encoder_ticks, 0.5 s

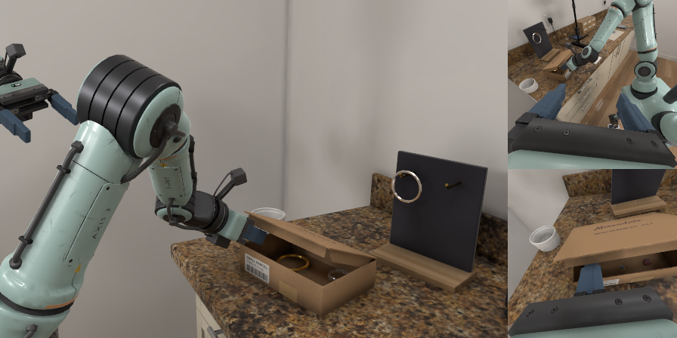R joints 44 5 45 129 59 -43 122, 427 -324 90, 72 -43 -55, -51 -86 0, 0. L joints -4 6 2 83 41 94 72, 317 68 314, -18 -86 -47, -94 29 -18, 94. Torso joints 306. Camera -373 -581 467, 91 30 -27, 32 -95 0
2549,2107,2558,3518,2721,1560,3441,0,1999,2115,2068,2993,2511,3114,2865,94,306

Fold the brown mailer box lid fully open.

2540,2077,2545,3344,2977,1649,3137,0,1999,2115,2068,2993,2511,3114,2865,94,306
